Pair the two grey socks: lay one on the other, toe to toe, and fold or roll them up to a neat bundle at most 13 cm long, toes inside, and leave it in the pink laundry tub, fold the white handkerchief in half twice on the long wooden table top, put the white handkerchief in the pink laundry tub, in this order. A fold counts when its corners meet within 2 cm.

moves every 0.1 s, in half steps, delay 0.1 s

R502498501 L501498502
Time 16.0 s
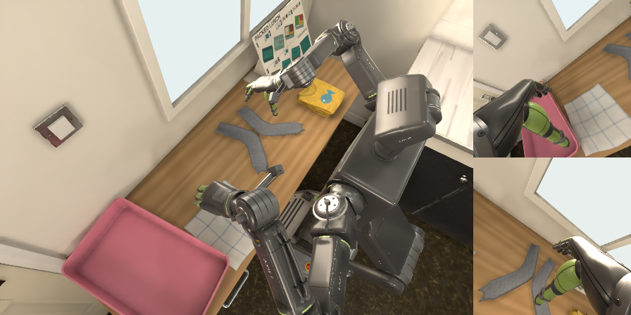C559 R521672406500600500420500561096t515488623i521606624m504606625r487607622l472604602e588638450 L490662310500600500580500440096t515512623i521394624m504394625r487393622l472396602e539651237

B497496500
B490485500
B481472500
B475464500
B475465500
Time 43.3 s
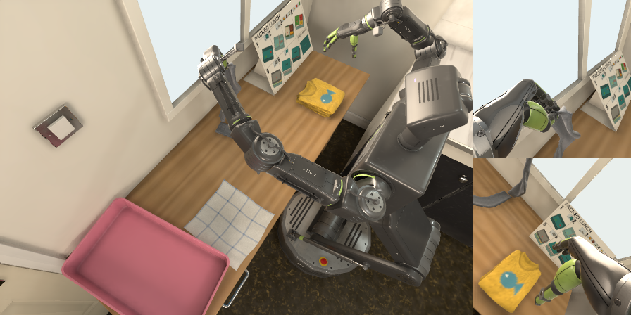C559 R606676480500600500407500537096t515488623i521606624m504606625r487607622l472604602e692668472 L487665448531585542547525415000t513464623i522453625m504453625r488453622l472451609e518650343

hold
hold
hold
hold
hold
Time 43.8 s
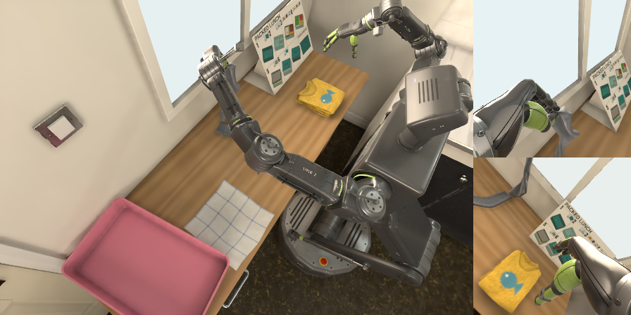C559 R606676480500600500407500537096t515488623i521606624m504606625r487607622l472604602e692668472 L487665448531585542547525415000t513464623i522453625m504453625r488453622l472451609e518650343

hold
hold
hold
hold
hold
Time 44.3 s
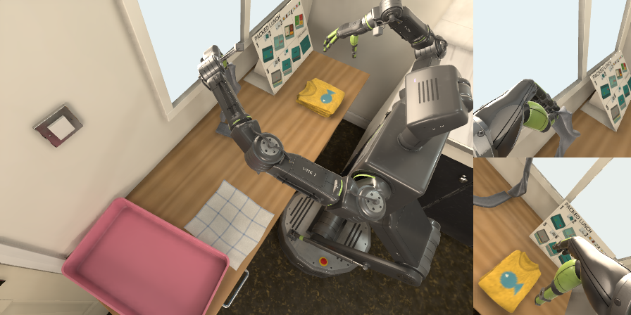C559 R606676480500600500407500537096t515488623i521606624m504606625r487607622l472604602e692668472 L487665448531585542547525415000t513464623i522453625m504453625r488453622l472451609e518650343

hold
hold
hold
hold
hold
hold
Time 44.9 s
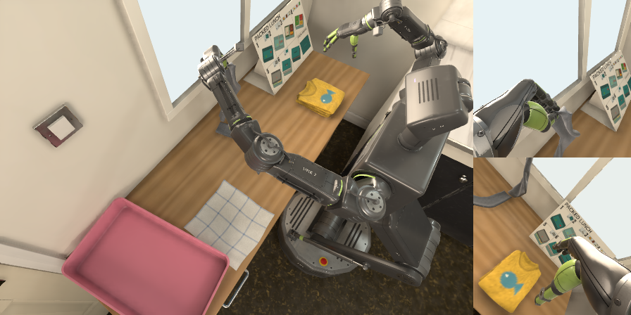C559 R606676480500600500407500537096t515488623i521606624m504606625r487607622l472604602e692668472 L487665448531585542547525415000t513464623i522453625m504453625r488453622l472451609e518650343

hold
hold
hold
hold
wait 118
L499498496505508512500
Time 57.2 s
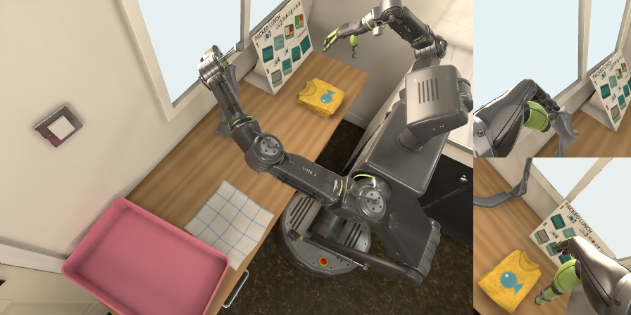C559 R606676480500600500407500537096t515488623i521606624m504606625r487607622l472604602e692668472 L487665448531585542547525415000t513464623i522453625m504453625r488453622l472451609e518650343

L499500496508518523500
L497502495509524532500
L497502495511530539500
L498502493513532541500
L500506494512530537500
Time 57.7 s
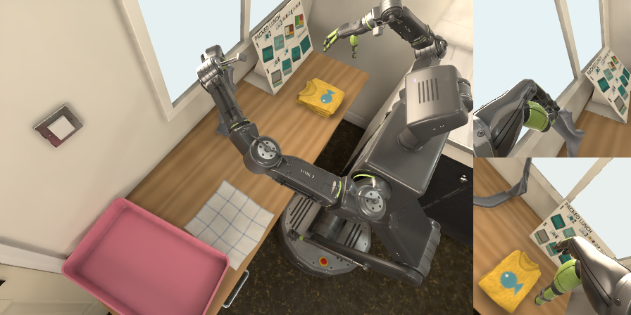C559 R606676480500600500407500537096t515488623i521606624m504606625r487607622l472604602e692668472 L486666448519588543524538411000t513464623i522453625m504453625r488453622l472451609e517653343

L505528491503522520500
L513550485492512500500
L524554476480502484500e494506484
L535548467474494476500
L542544462470490474500
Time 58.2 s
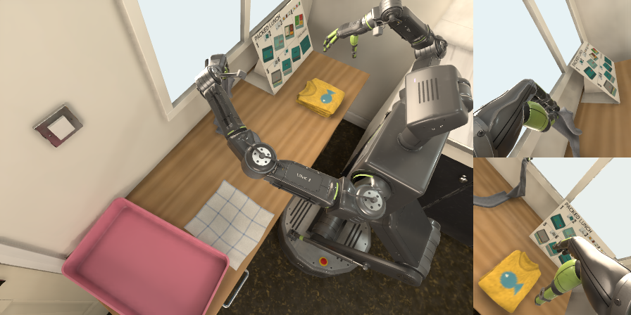C559 R606676480500600500407500537096t515488623i521606624m504606625r487607622l472604602e692668472 L488676445516591537505537407000t513464623i522453625m504453625r488453622l472451609e515658341

L540544462468490474500
L537540465470490474500
L532538470475492478500
L526530474480494482500
L519522478484496485500
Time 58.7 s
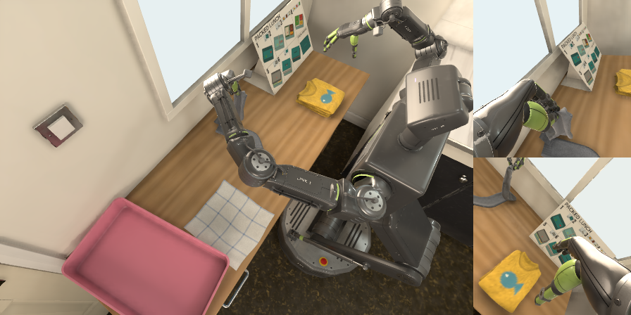C559 R606676480500600500407500537096t515488623i521606624m504606625r487607622l472604602e692668472 L500688435536592516520509402000t513464623i522453625m504453625r488453622l472451609e513657335

L512510487
hold
hold
hold
L501498498
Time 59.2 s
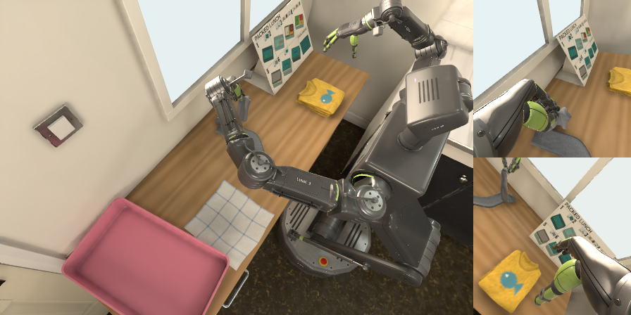C559 R606676480500600500407500537096t515488623i521606624m504606625r487607622l472604602e692668472 L503691433542590510522500403000t513464623i522453625m504453625r488453622l472451609e513658334

hold
hold
hold
hold
hold
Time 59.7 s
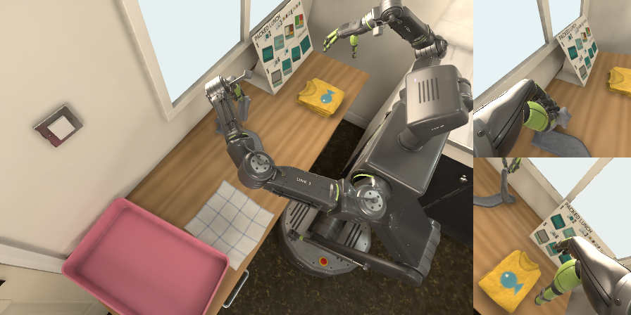C559 R606676480500600500407500537096t515488623i521606624m504606625r487607622l472604602e692668472 L503691433542590510522501402000t513464623i522453625m504453625r488453622l472451609e513658334

hold
hold
hold
hold
hold
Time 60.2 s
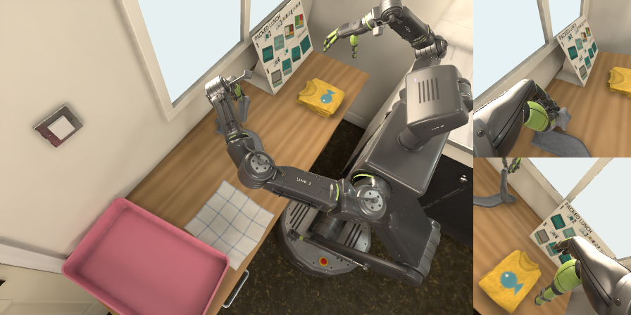C559 R606676480500600500407500537096t515488623i521606624m504606625r487607622l472604602e692668472 L503691433542590510522501402000t513464623i522453625m504453625r488453622l472451609e513658334

hold
hold
hold
hold
hold
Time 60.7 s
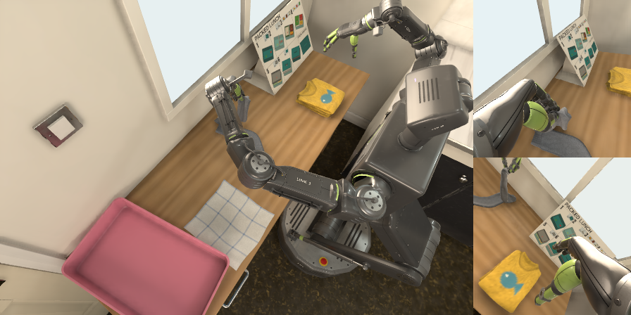C559 R606676480500600500407500537096t515488623i521606624m504606625r487607622l472604602e692668472 L503691433542590510522501402000t513464623i522453625m504453625r488453622l472451609e513658334

hold
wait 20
L494488484500496500500e500486487
L491478468500494500500
L486468456500494500500
L486468450499494502500
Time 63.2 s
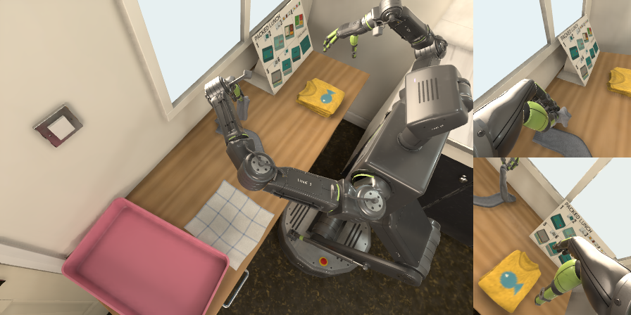C559 R606676480500600500407500537096t515488623i521606624m504606625r487607622l472604602e692668472 L501689430542590511524501403000t513464623i522453625m504453625r488453622l472451609e513655331

L487468446499492502500
L491474445499492502500
L495482446499494502500
L499488448499496502500e500490450
L501490454498498501500e504488459
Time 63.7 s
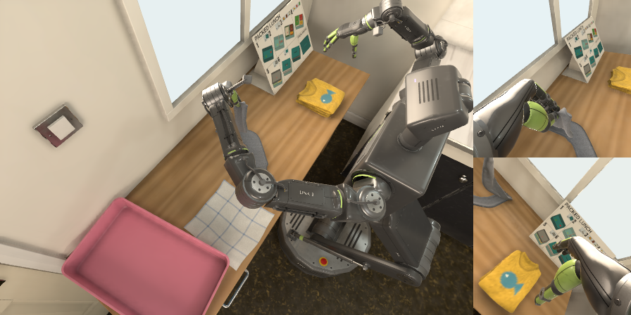C559 R606676480500600500407500537096t515488623i521606624m504606625r487607622l472604602e692668472 L499682416540591514531501405000t513464623i522453625m504453625r488453622l472451609e512652317

L502492465498498501500
L501496482499498502500
hold
L501498498
hold
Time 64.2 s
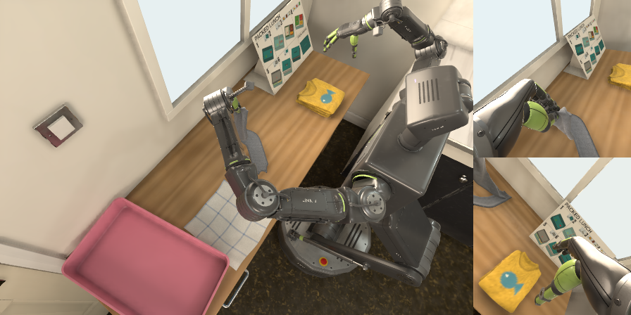C559 R606676480500600500407500537096t515488623i521606624m504606625r487607622l472604602e692669472 L499681409538591514533501406000t513464623i522453625m504453625r488453622l472451609e512651309

hold
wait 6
L512512508499498502500
L524528518
L534542527499496504500
L537548532498494506500
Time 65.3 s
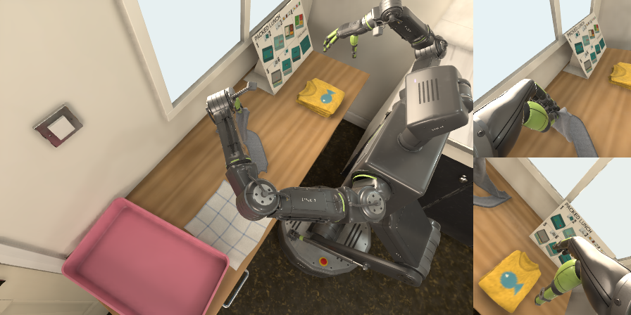C559 R606676480500600500407500537096t515488623i521606624m504606625r487607622l472604602e692669472 L501684411537592514533500406000t513464623i522453625m504453625r488453622l472451609e512651310

L539552530496494505500
L541554525498494506500e501492517
L540558506497496510500
L536556484497500512500
L531554465496502513500
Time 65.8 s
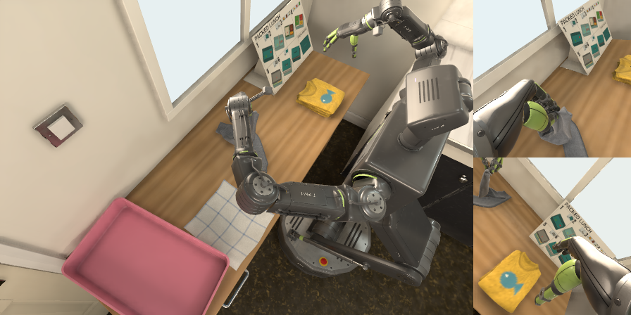C559 R606676480500600500407500537096t515488623i521606624m504606625r487607622l472604602e692668472 L511700418531594512537500407000t513464623i522453625m504453625r488453622l472451609e512650314

L528550454496504513500
L525550451496506513500
L524550449494506513500e504494472
L522548446494506513500
L517544442496506513500
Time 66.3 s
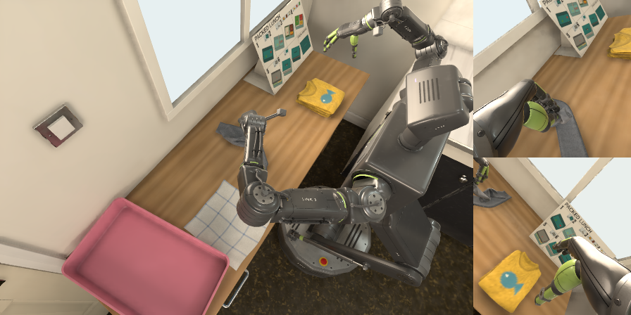C559 R606676480500600500407500537096t515488623i521606624m504606625r487607622l472604602e692668472 L519715407520598507533500406000t513464623i522453625m504453625r488453622l472451609e513650306

L512542439496504513500
L509538436497504512500
L507538435497506512500
L506538437497506512500e505536447
L505536441495506511500e506540445
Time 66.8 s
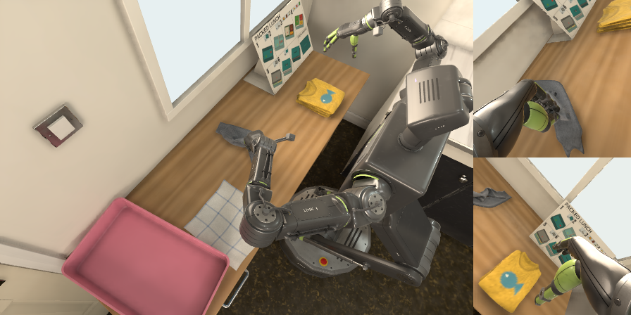C559 R606676479500600500407500537096t515488623i521606624m504606625r487607622l472604602e692668472 L522726390508600503528501404000t513464623i522453625m504453625r488453622l472451609e514654294

L505532447495504509500
L504526457498504508500
L503518468498504506500e508528467
L504510480
hold
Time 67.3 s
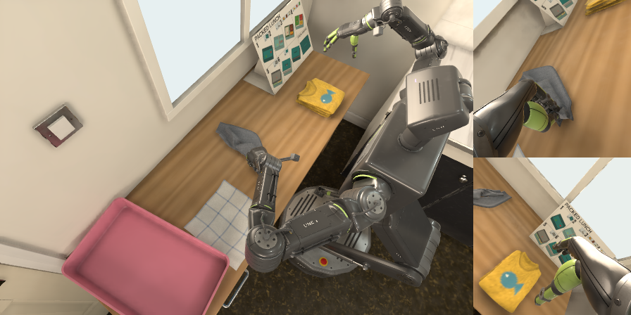C559 R606676479500600500407500537096t515488623i521606624m504606625r487607622l472604602e692668472 L524734378500600500524500403000t513464623i522453625m504453625r488453622l472451609e516663282

hold
hold
L498498499
hold
hold
hold
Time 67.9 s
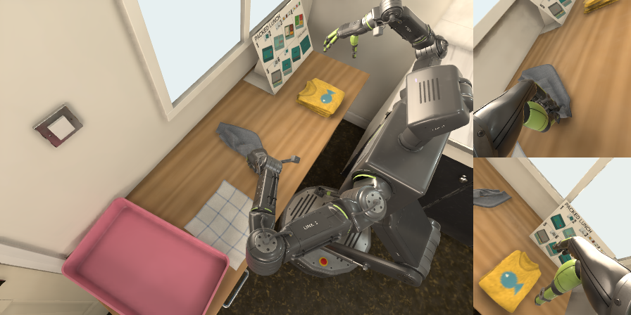C559 R606676479500600500407500537096t515488623i521606624m504606625r487607622l472604602e692668472 L524735377500600500524500403000t513464623i522453625m504453625r488453622l472451609e517664281

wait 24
L501496498t506470486i497518491m501509495r500499500
L501494498t504482493i499505497m501498498r499492501l498493501
L500490500t502504500i500484502m499484501r499479501l498480502
L500484500t501519501i500473501m497473500r499471500l499472500
L501472498t501525502i499474500m498478500r500478499l502478499
L498458501500496500500t500518502i499482499m500486499r501489499
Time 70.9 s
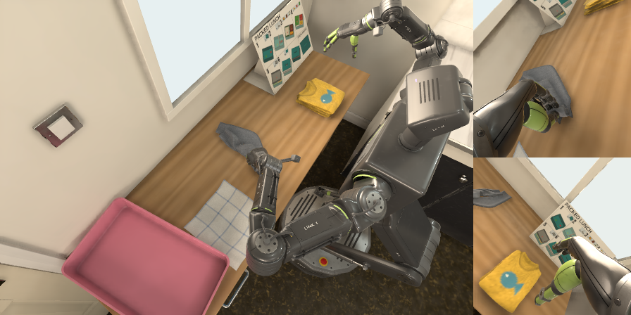C559 R606676479500600500407500537096t515488623i521606624m504606625r487607622l472604602e692668472 L524733377500600500524500403014t515468623i522439626m504438626r486433623l470432611e517663281

L484452518500484500500t500507500i499493499m500493499r501496499l502495499
L470454539500470500500t500501500i500498500m500496500
L456464556500456500500
L452476563500450500500e481470580
L450484564500452500500e485472587
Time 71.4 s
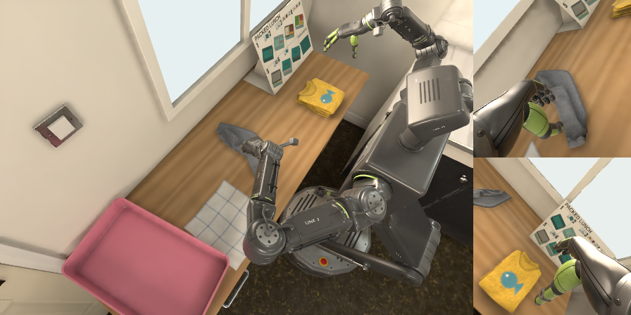C559 R606676479500600500407500537096t515488623i521606624m504606625r487607622l472604602e692668472 L518722384500600500544500410048t515485624i521422625m504422625r487422621l473420609e515657289

L450486562500456500500
L456494556502472501500
L464504546502486501500
L471508535
L480506525
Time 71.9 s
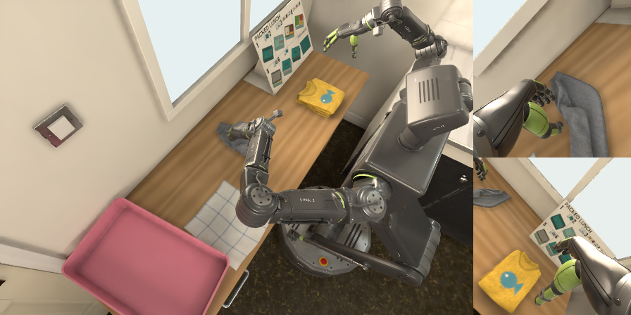C559 R606676480500600500407500537096t515488623i521606624m504606625r487607622l472604602e692668472 L505720400501600500570500429048t515485624i521422625m504422625r487421621l473419609e512654308

L490502512
L498500501
hold
hold
L499500498500516500500t500496500i500502500m500501500r500505500l500505500
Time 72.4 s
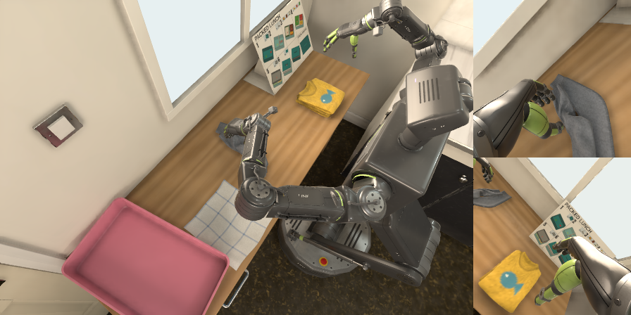C559 R606676480500600500407500537096t515488623i521606624m504606625r487607622l472604602e692668472 L502721404500600500571500429048t515485624i521422625m504422625r487421621l473419609e511655312

L496504499500536500500t501484498i500508499m500504499e499506481
L496508499502552501500t500495500i500502500m500501500
L496510499502562501500t501484497i500509499m500506499
L496510499500564500500t500504501i500500501m500503500
L496510499500564500500e495524494
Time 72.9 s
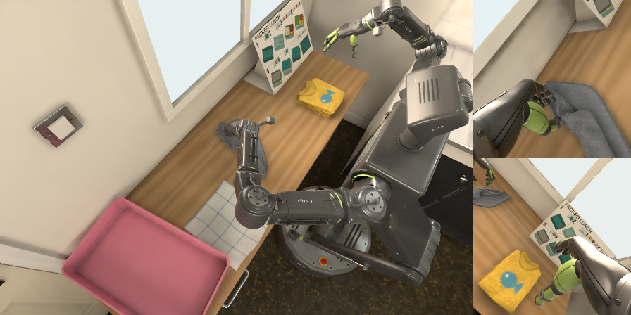C559 R606676480500600500407500537096t515488623i521606624m504606625r487607622l472604602e692668472 L501724404500600500536500407028t516471623i521430625m504426625r487426621l473424609e511658308

L496508499502566501500e494536498
L496508499502568501500i500499500e493544508
L499510498502570499500e494546521
L498510499502570499500e496540534
Re500502500 L496518499502564501500
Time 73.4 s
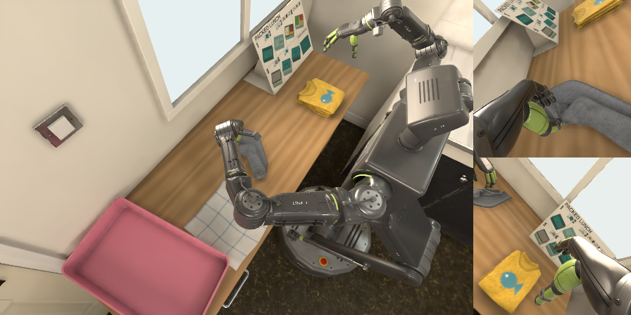C559 R606676480500600500407500537096t515488623i521606624m504606625r487607622l472604602e692668472 L499727405500600500474500403036t515479624i521427626m504427625r487426621l473424609e509667310

L498528501502556501500
L498536499502536501500
L501548498502516501500
L501540498
L501530498
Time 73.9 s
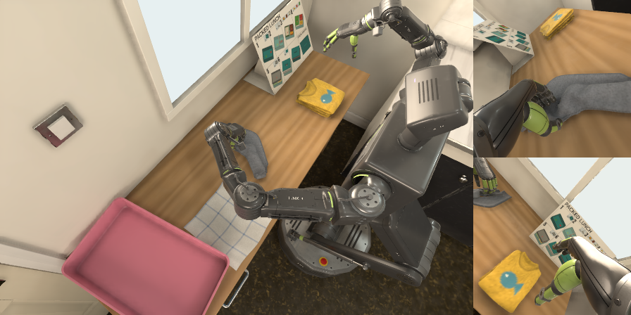C559 R606676480500600500407500537096t515488623i521606624m504606625r487607622l472604602e692668472 L499737405500600500443500418037t515479624i521427626m504427625r487426621l473424609e509677318

L499516498
hold
hold
Lt499495500i500506500m500504501r500505500l500504500
hold
Lt500495500i500507499m500504500r500505500l500504500
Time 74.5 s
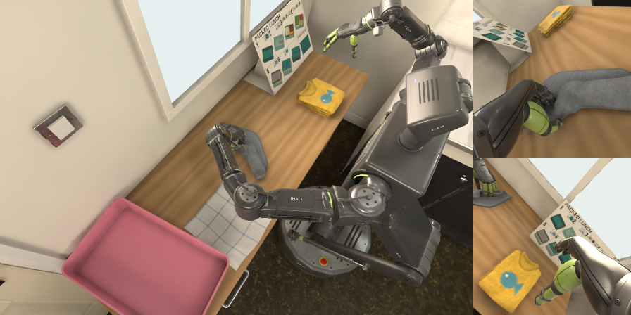C559 R606676480500600500407500537096t515488623i521606624m504606625r487607622l472604602e692668472 L499740405500600500443500418032t515477624i521430626m504429625r487429622l473426609e509679319

Lt500495500i500507500m500505500r500505500l500504500
Lt500496500i500506500m500505500r500505500l500505500
Lt500495500i500505500m500505500r500505500l500505500
Lt500495500i500507500m500505500r500505500l500505500
Lt500496500m500505500r500505500l500506500
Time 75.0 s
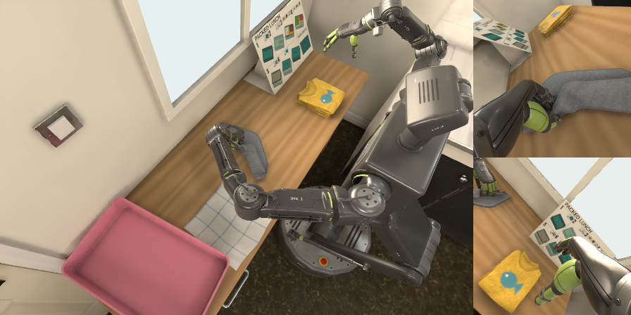C559 R606676480500600500407500537096t515488623i521606624m504606625r487607622l472604602e692668472 L499740405500600501443500418017t515470625i521439626m504437625r487437622l473433609e509679319

Lt500495500i500506500m500505500r500505500l500506500
Lt500495500i500507499m500505500r500505500l500506500
Lt500495500i500507499m500505500r500505500l500506500
Lt500495500i500506499m500505500r500505500l500506500
Lt500494500i500506499m500505500r500505500l500506500
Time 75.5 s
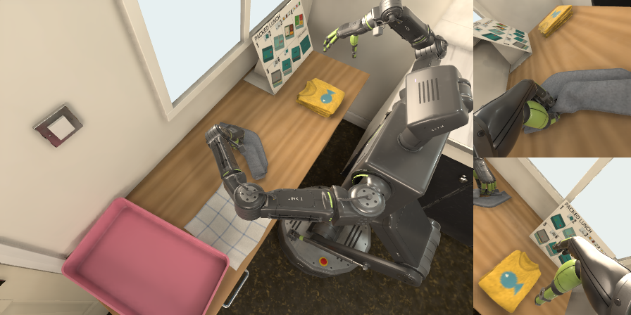C559 R606676480500600500407500537096t515488623i521606624m504606625r487607622l472604602e692668472 L499740405500600501443500418003t515464625i521447626m504444625r487445622l472443610e509679319

Lt500493499m500505500r500505500l500506500
Lt500497499i499503499m500505500r500505500l500505500
Lm500506499r500505500
Lt500488497i499506498m500502499
Lt502476492i499512496m501504498
